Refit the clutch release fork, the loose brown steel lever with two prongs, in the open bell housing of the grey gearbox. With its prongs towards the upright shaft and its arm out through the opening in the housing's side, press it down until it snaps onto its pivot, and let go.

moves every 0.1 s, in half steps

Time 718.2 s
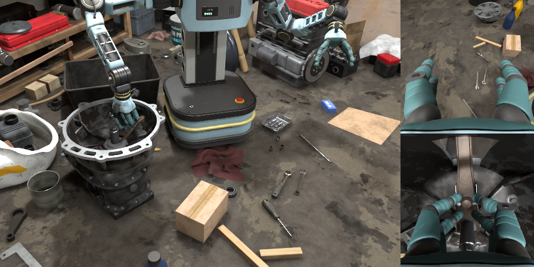C537 R432710549500600500588500453014t519484630i519514630m481514630r481486630e401610602 L638655587487561422405514527112t519566631i519434631m481434631r481566631e611660687

R500510500t500505499i500493498m500493498r500508498
R500512500t500499501i500501501m500501501r500499501
R500512500t500505498i500492497m500492497r500508497
R499512502t500498501i500504502m500505502r500495502
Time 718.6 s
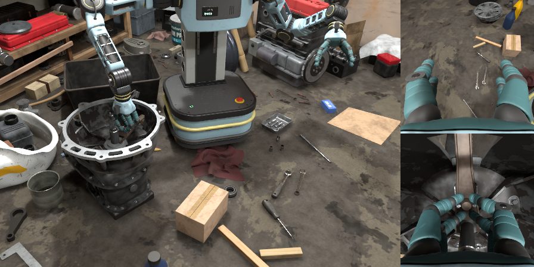C537 R432712549500600500588500453008t519487630i519510629m481510629r481490629e402610601 L638655587487561422405514527112t519566631i519434631m481434631r481566631e611660687

R499512502m500506502
R499516502m500509504r500493503
R499520502t500497502i500505502m500509503r500492502
R499522502t500496502i500506502m500508503r500493502
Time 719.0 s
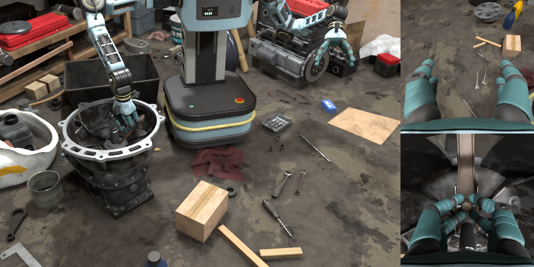C537 R432712549499600500588500453007t519487629i519511629m481511629r481490629e402610601 L638655587487561422405514527112t519566631i519434631m481434631r481566631e611660687

R499526502t500496503i500507503m500509503r500492503
Rt500495503i500508503m500510504r500492503
Rm500511504r500491503
Rt500494503i500509503m500512504
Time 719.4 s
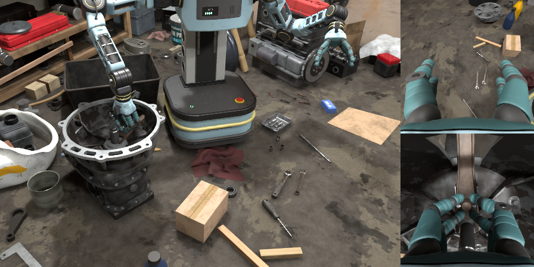C537 R432712549499600500588501453009t519487630i519512630m481511630r481487630e402610600 L638655588486560421405514527112t519566631i519434631m481434631r481566631e611660687

Rm500513504r500490503
Rt500493503i500510503
Rt500493504i500510504m500514505r500490504
Ri500510504r500490504
Rt500492504i500510504m500514505
R498524501t500492503i500510503m500514504r500491503
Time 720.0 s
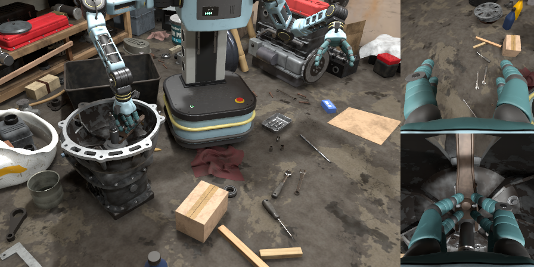C537 R432712549499600500588501453011t519487631i519514631m481514631r481485631e402610600 L638655588487560421405514527112t519566631i519434631m481434631r481566631e611660687

R498514501
R497506503t500489502i500512502m500516502r500489502
R497496503t500488502i500512502m500516502
R497492503t500486501i500506500m500517501r500488501
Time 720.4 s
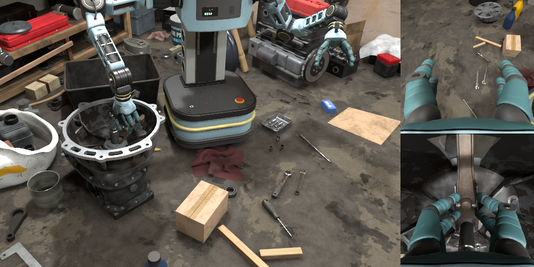C537 R432712549500600500588500453030t519478633i519525633m481526633r481478633e402610601 L638655587487561422405514527112t519566631i519434631m481434631r481566631e611660687

R498488501i500498498m500509500r500491500
Rt500498498i500498498m500498498r500493499
Rt500503498m500493498r500502498
Rt500502498i500503499m500496498r500502498
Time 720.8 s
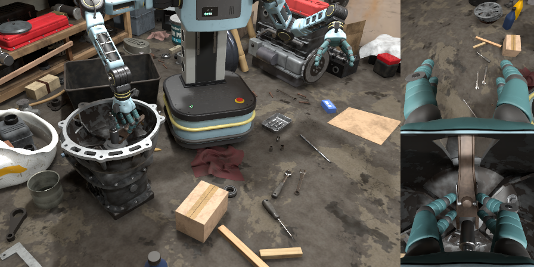C537 R432710549500600500588500453032t519474632i519523631m481527632r481472632e401610602 L638655587487561422405514527112t519566631i519434631m481434631r481566631e611660687

Rm500498499r500503499
Rt500496500i500506500m500503500r500498500
Rm500503500r500498500
hold
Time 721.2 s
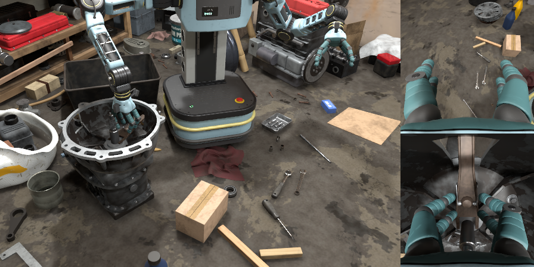C537 R432710549500600500588500453041t519471631i519528631m481528631r481472631e401610602 L637655587487561422405514527112t519566631i519434631m481434631r481566631e611660687

Rt500499500
Rt500497500i500504500m500504500r500496500
Ri500503500m500503500
Rr500497500
hold
Rt500497500i500503500m500503500r500497500
hold
